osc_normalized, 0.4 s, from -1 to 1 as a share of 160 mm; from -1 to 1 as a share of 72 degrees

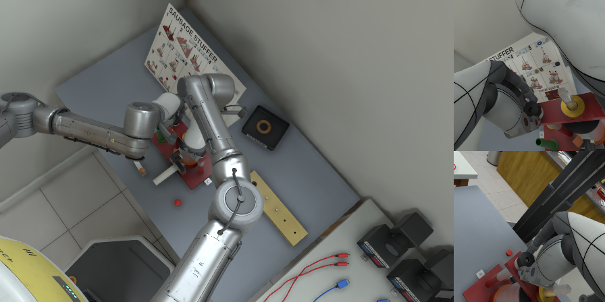R 584 15 259, 0 0 -100, -98 -20 0, 11, tips 16 32 134, 16 70 136, 7 48 76, -11 44 67. L 606 144 258, 0 0 -100, -98 -20 0, 21, tips 15 -31 134, 26 -69 135, 6 -68 135, -11 -44 68. Base. Camera 324 -217 1340, 27 15 -95, 65 -76 7

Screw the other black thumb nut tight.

[0.001, -0.003, -0.003, 0.000, -0.003, -0.324, 1.00, 0.001, 0.006, 0.001, 0.000, 0.000, 0.000, 0.001, 0.001, -0.024, 0.000, 0.007, -0.023, 0.002, 0.000, -0.004, 0.000, 0.001, -0.323, 0.88, 0.002, -0.007, -0.003, 0.000, 0.000, 0.000, 0.000, 0.011, -0.004, 0.000, -0.007, -0.024, 0.000, 0.000, 0.000]
